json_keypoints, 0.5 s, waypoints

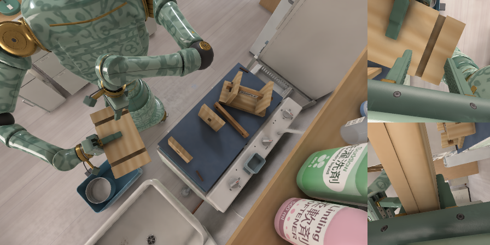R 448 -98 1088, 0 100 0, -2 0 -100, 26. L 369 -75 1154, 7 -35 -94, -98 -17 -1, 55. Base. Camera 673 12 1776, -23 20 -95, 45 89 7
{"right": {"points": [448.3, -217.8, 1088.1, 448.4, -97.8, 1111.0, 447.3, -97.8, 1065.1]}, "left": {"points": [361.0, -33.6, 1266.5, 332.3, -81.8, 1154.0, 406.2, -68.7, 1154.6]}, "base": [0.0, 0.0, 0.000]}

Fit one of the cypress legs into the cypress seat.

{"right": {"points": [447.9, -217.9, 1088.9, 448.0, -97.9, 1107.0, 447.3, -97.8, 1071.3]}, "left": {"points": [418.6, 26.5, 1280.3, 427.9, -31.4, 1169.1, 482.1, 20.5, 1172.0]}, "base": [0.0, 0.1, 0.000]}
